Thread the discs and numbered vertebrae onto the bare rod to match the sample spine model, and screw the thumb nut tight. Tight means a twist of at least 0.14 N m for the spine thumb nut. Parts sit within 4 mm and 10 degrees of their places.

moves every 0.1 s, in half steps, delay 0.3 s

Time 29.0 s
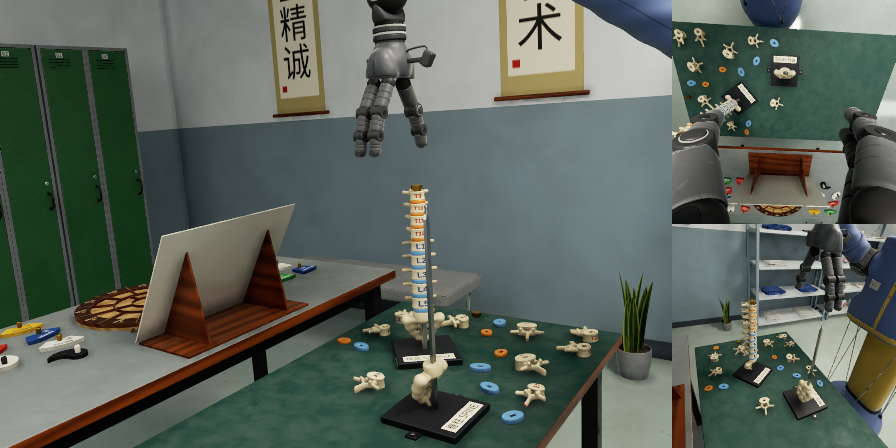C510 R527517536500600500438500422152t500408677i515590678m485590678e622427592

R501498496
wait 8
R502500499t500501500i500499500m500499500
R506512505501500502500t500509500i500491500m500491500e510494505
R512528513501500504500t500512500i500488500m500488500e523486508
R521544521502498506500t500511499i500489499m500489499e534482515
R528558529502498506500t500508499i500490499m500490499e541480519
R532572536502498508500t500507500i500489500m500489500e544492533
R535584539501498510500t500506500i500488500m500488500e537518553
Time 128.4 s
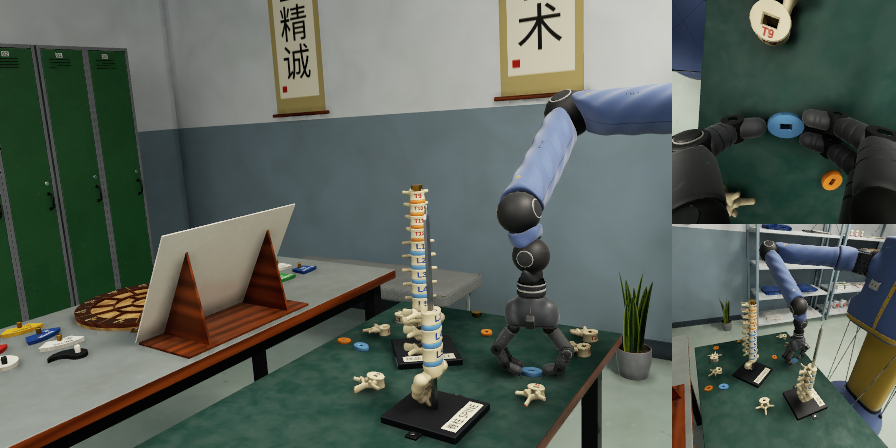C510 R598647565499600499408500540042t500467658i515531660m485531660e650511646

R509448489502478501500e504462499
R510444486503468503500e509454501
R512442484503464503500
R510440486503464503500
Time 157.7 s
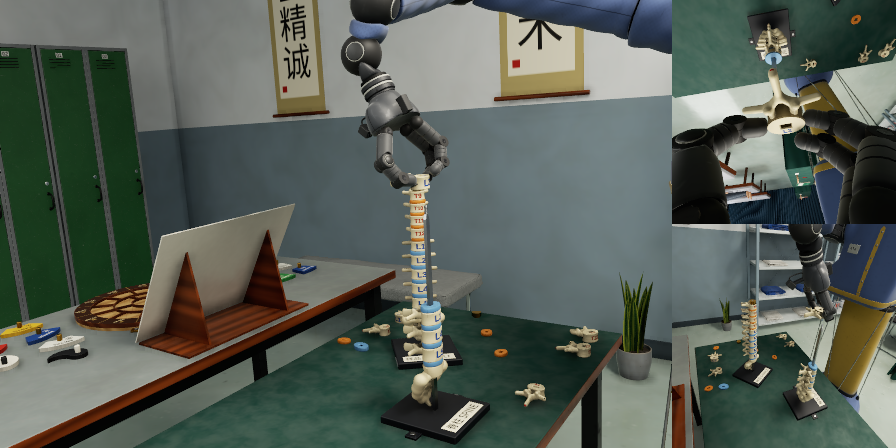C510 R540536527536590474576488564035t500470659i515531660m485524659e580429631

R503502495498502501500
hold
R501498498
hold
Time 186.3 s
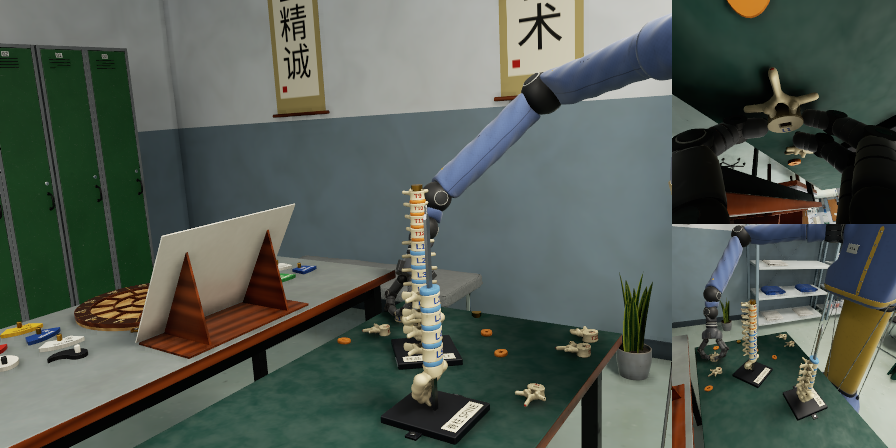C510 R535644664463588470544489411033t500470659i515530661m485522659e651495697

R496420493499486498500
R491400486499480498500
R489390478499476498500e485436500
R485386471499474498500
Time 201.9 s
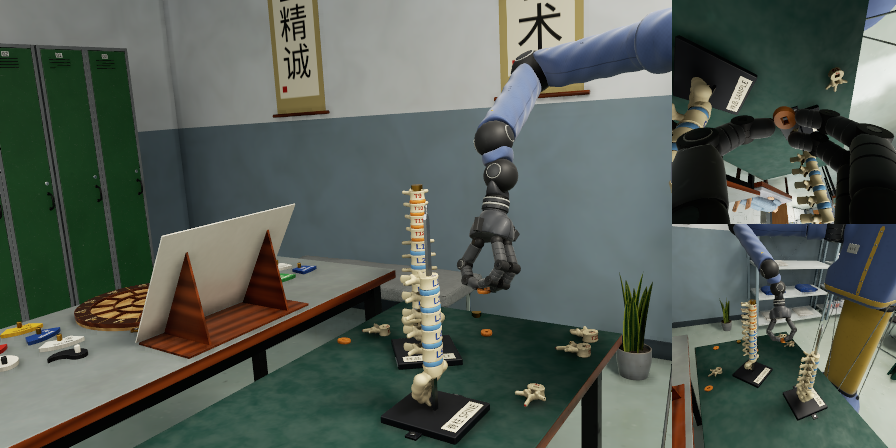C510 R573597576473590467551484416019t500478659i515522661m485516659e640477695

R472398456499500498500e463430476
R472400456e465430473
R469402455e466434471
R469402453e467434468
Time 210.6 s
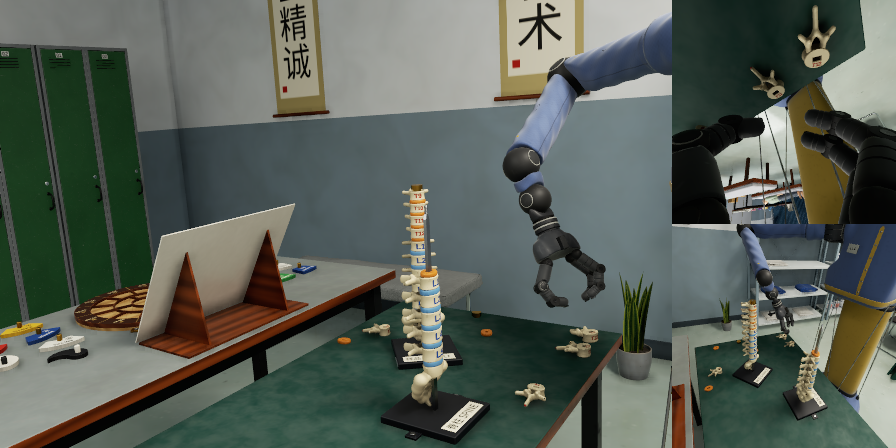C510 R638623597522587457596487523045t500465659i515533661m485532660e679489705

R518530511e529520499
R509520503e520520498
R504510501e518516499
Re515508500
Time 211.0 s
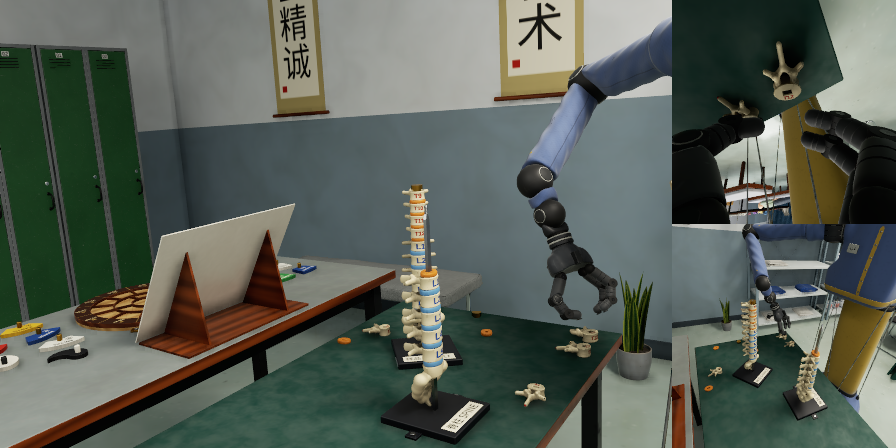C510 R646633604522588457596488524045t500465659i515533661m485532660e688495705

hold
R499498498
hold
hold
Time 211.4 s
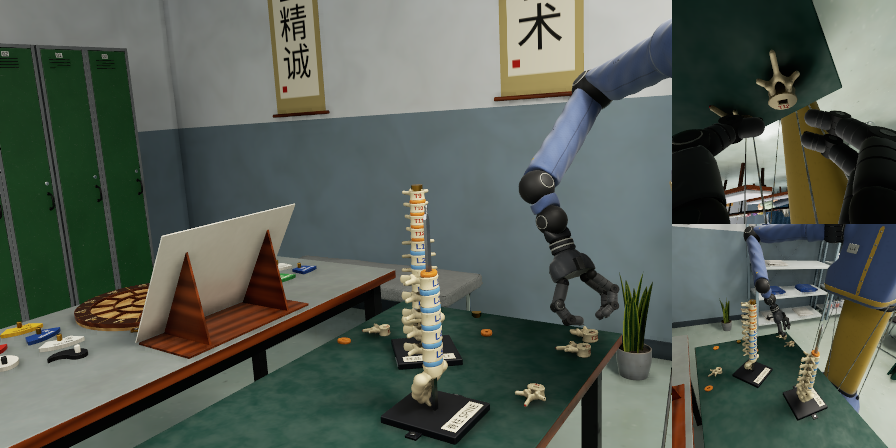C510 R647636605522588458596488524045t500465659i515533661m485532660e691497704

hold
hold
hold
R499496498
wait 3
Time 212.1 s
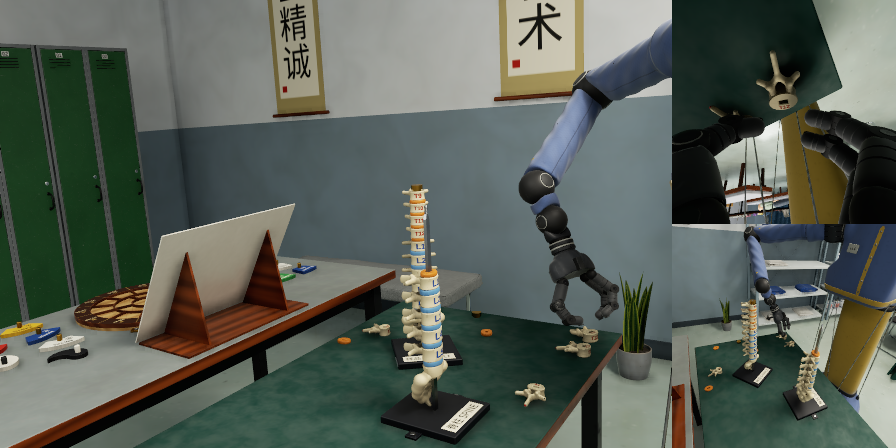C510 R647636605522588458596488524045t500465659i515533661m485532660e690497704

R501506498
R501516498501500502500
R501532498
R501540498
R501534498
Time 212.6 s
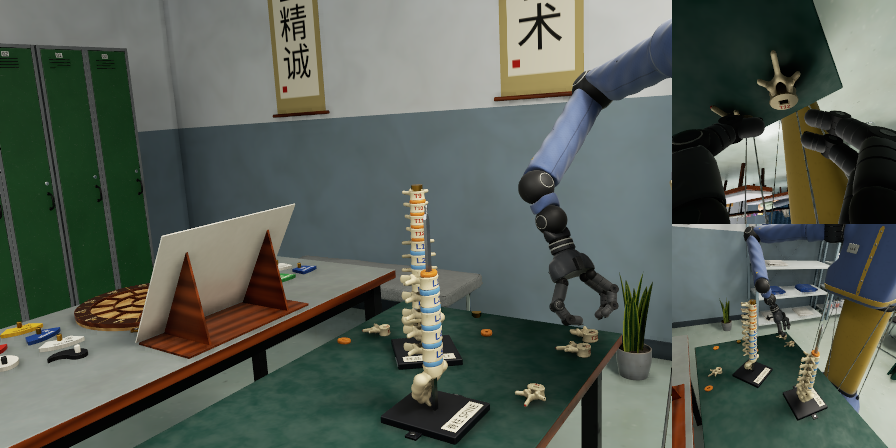C510 R647637605522588458596488524045t500465659i515533661m485532660e690498704

R501520498
R501510498
R501506498
hold
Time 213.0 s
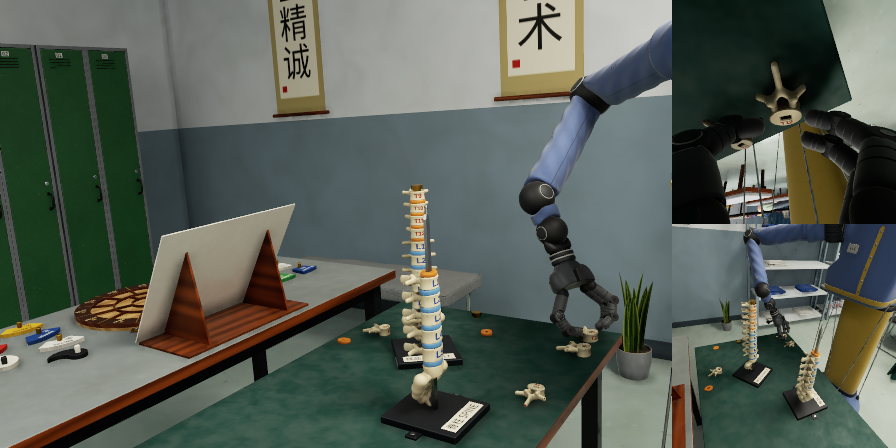C510 R647644605521588458596488524045t500465659i515533661m485532660e688502703

R499500498
R499500498
hold
hold
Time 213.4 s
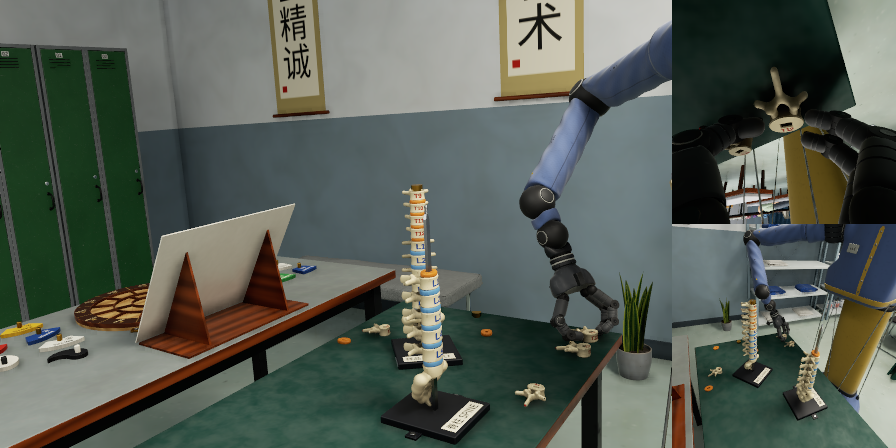C510 R647646605521588458596489524045t500465659i515533661m485532660e688503703

hold
Rt500506500i500491500m500491500
Rt500510500i500488500m500489500
Rt500506500i500493500m500495500
Rt500499500i500500499m500495500
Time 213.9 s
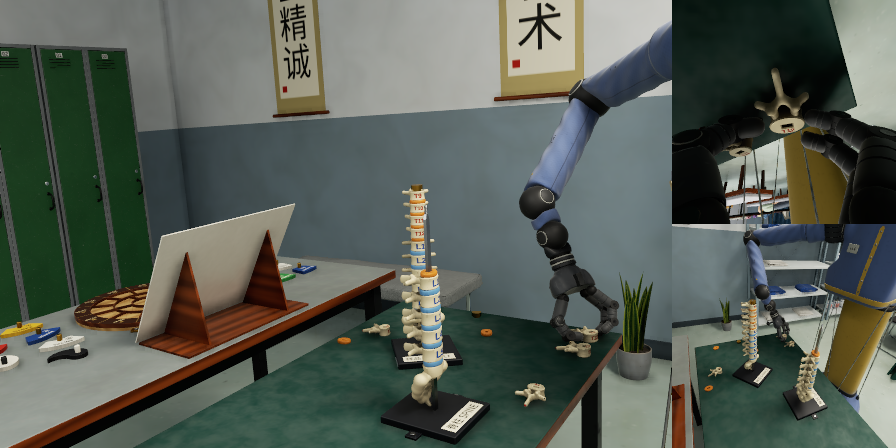C510 R647646605521588458596489524043t500467659i515532661m485531660e687503703

Rt500500498i500497497m500500499
Rt500503497i500495497m500498498
Rt500505498i500494498
Rm500499499
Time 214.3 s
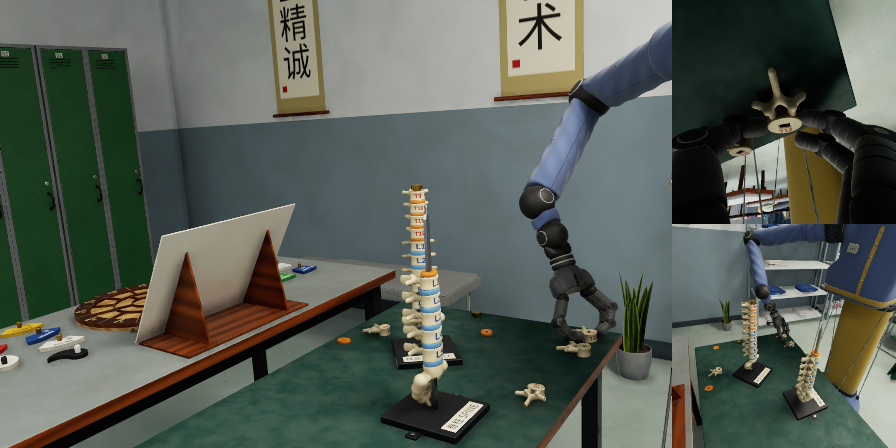C510 R647646605521588458596489524034t500469659i515528661m485523660e687503703

Rt500505499i500493499m500498500
Ri500493498
hold
Rm500499500
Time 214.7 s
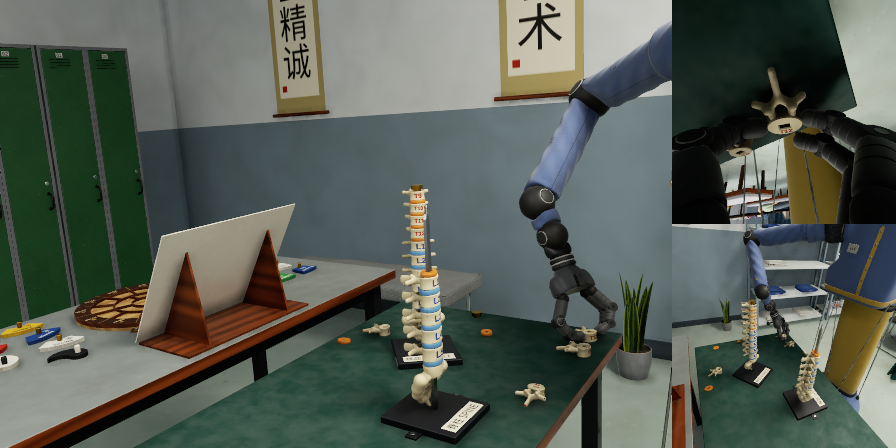C510 R647646605521588458596489524032t500471658i515528661m485522658e687503703

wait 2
R501494498
R501492498
R501486498
R499480498
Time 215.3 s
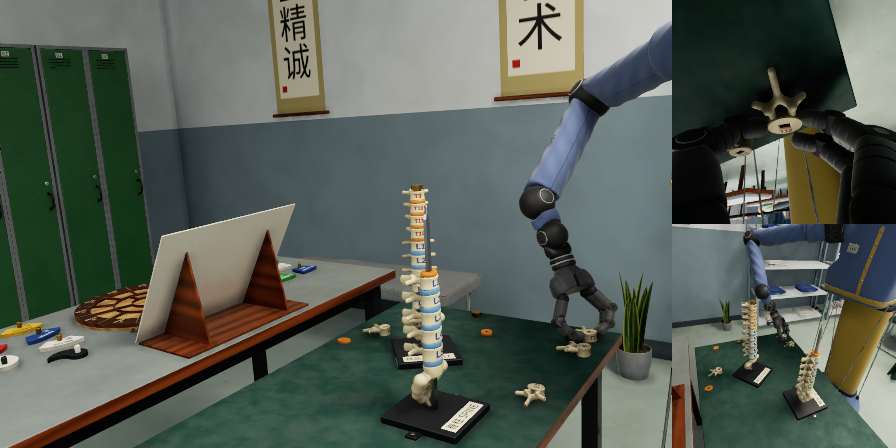C510 R647646605521588458596489524031t500471659i515528661m485520659e688503703

R494470494
R484460488500498500500e489480504
R466450479502496499500
R451440469502494499500
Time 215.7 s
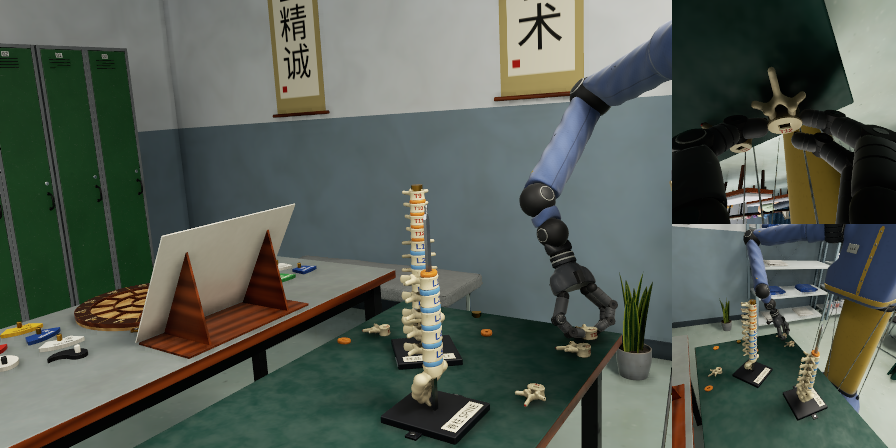C510 R647643605521588458596489524031t500471659i515528661m485520659e689501704

R438430461500494500500
R430424457499494498500
R427420453499494498500
R426418451500492500500e415470489
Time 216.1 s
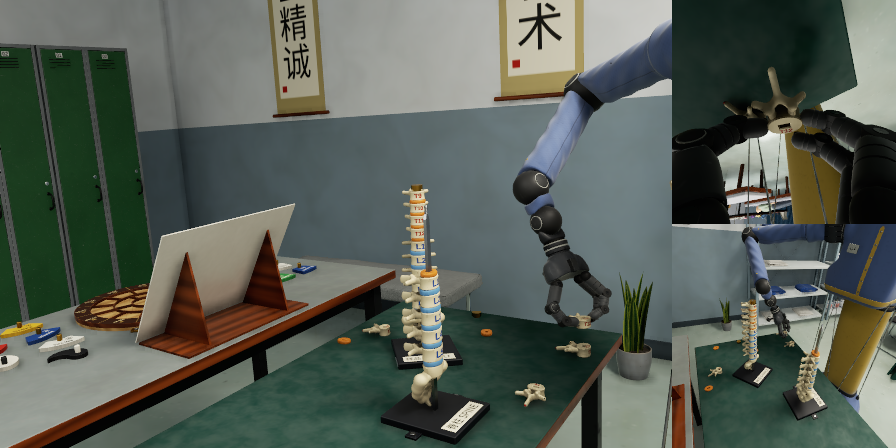C510 R639632600522589459596489527031t500471659i515528661m485520659e679498704

R427416453500492500500e414462487
R430416455500492500500e418462484
R434414455499492498500e421462480
R436410455500490500500e425458479
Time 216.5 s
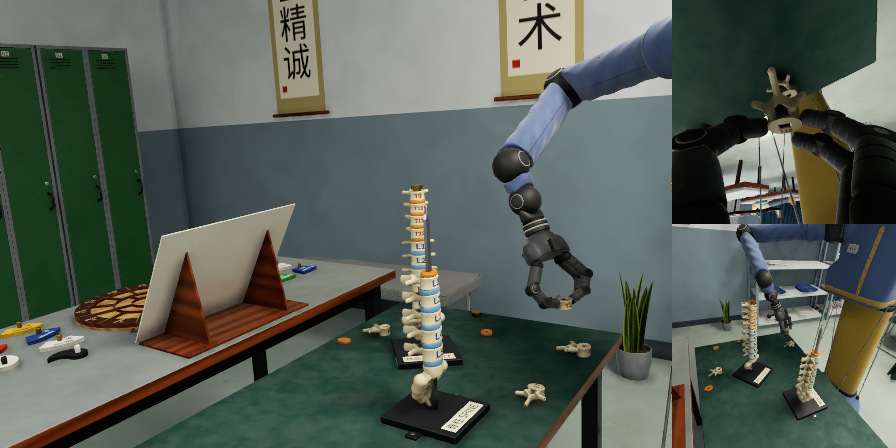C510 R624616591524589460594489531031t500471659i515528661m485520659e661491701

R438408456500490500500e424450477
R441408457499492498500
R443404459499492498500
R445402458500490500500
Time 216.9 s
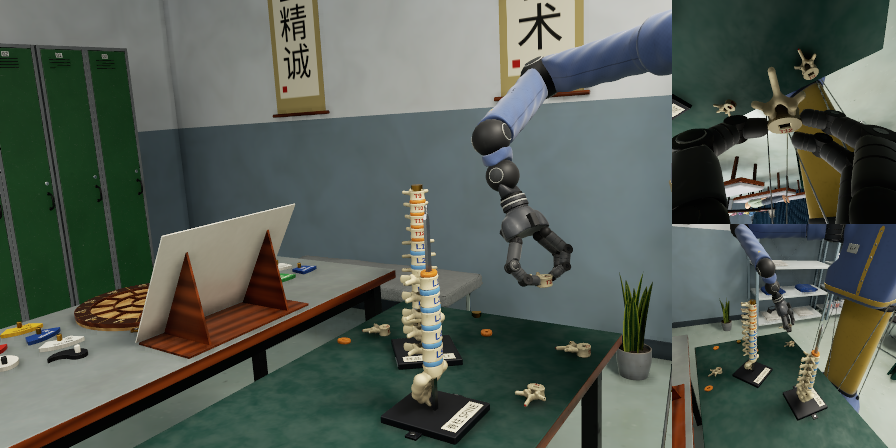C510 R610598582526589462592489537031t500471659i515528661m485520659e644482696

R449402457500490500500
R449402457500490500500e444440469
R451400456500490500500e445432465
R452400454502492499500e447432464
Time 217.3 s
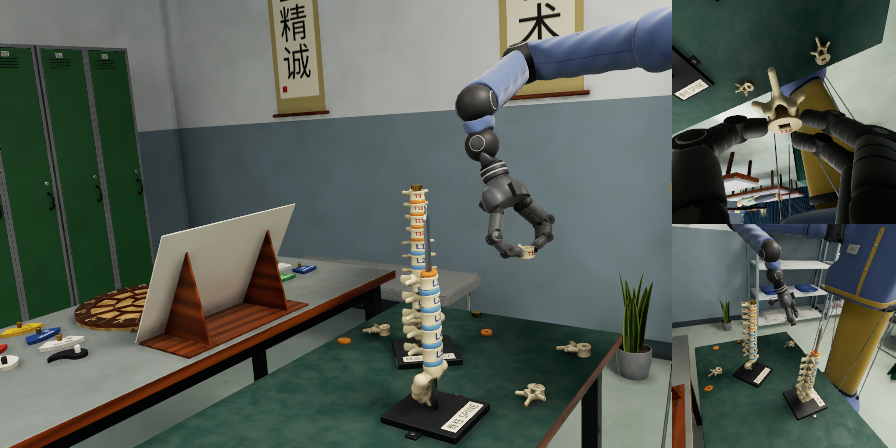C510 R598578574529589464590489543031t500471659i515528661m485520659e631471690

R449404451499492498500e448440460
R449408449499492498500
R443414444500490500500
R437422438500490500500
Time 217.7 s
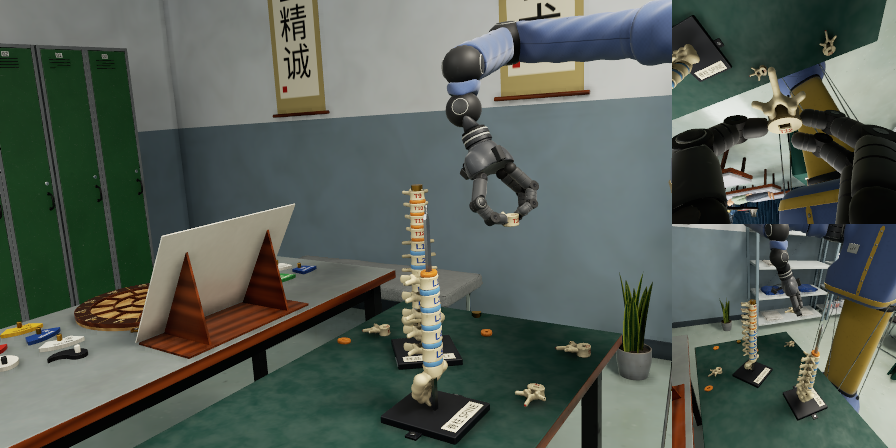C510 R588558565531589467587488548031t500471659i515528661m485520659e619457682

R429434432500492500500e433432426
R422446430500492500500e435420417
R419460427501492502500e434436414
R414472426501494502500e431466412
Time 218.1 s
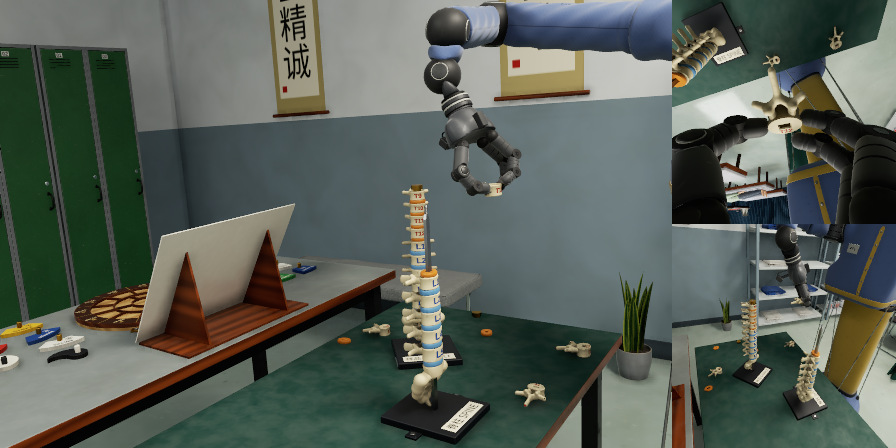C510 R575541554533589469583488554031t500471659i515528661m485520659e605444669

R413486426501494502500e431482412
R412498431500494500500
R423508440501494502500
R439516450
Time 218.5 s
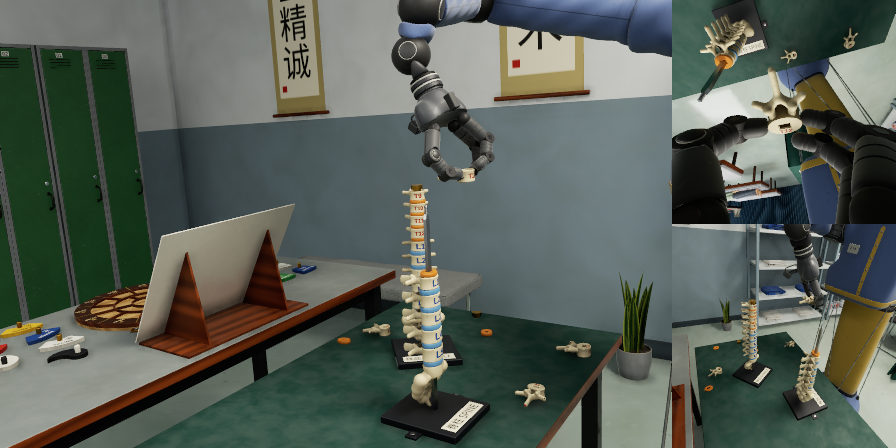C510 R558534539535589471580487559031t500471659i515528661m485520659e590434649

R458518465501498502500
R475520479
R488516489
R496510495
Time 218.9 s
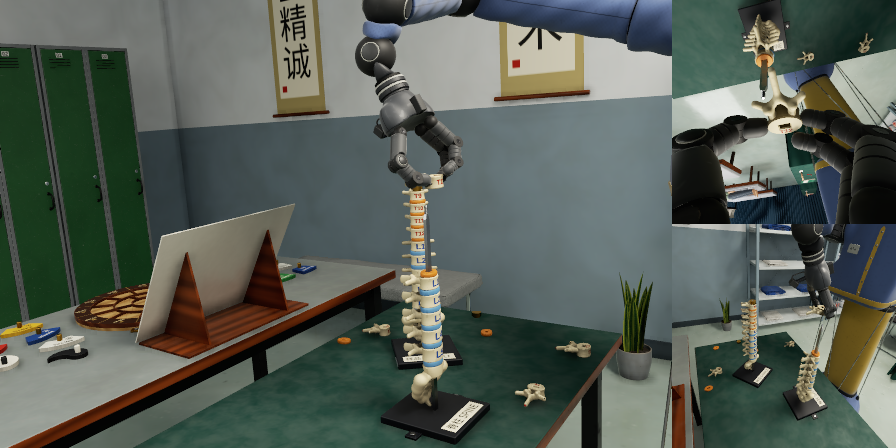C510 R543536527536589473578487562031t500471659i515528661m485520659e580434634

hold
R501500498501500502500
hold
hold
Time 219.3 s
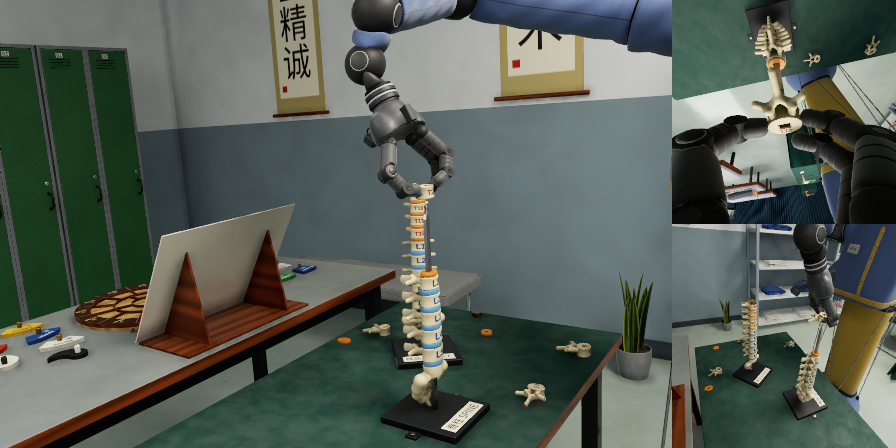C510 R540539525536589473577487562031t500471659i515528661m485520659e578436632

hold
hold
hold
R503498495
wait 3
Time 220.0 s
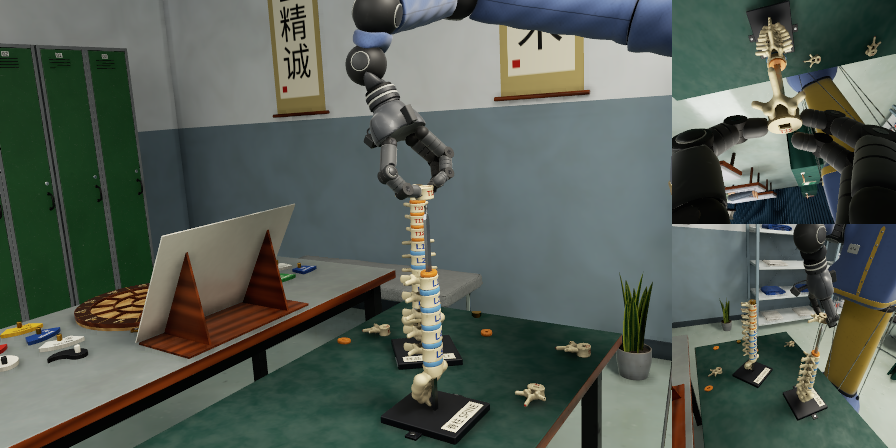C510 R540539525536589473577488562031t500471659i515528661m485520659e578436632

R502504499501500502500
R502510499
R501512498501500502500
R501512496
R501510498
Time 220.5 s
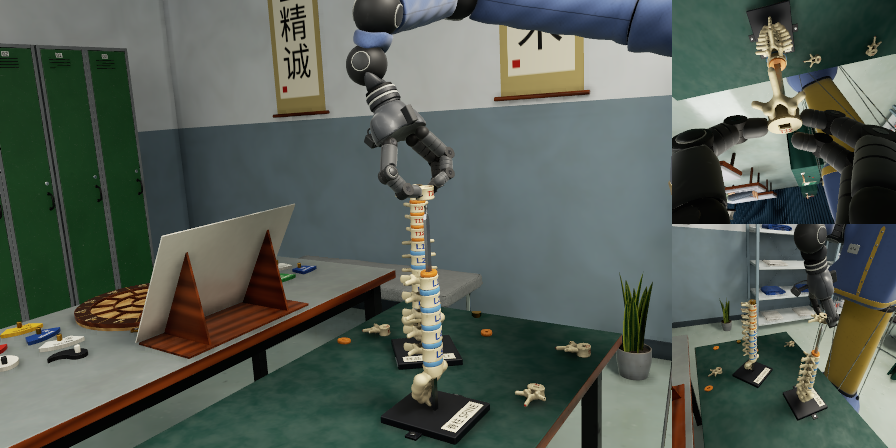C510 R540540525535590473578488562031t500471659i515528661m485520659e579436633

R501512498
R501514498
R501518498
R501522498
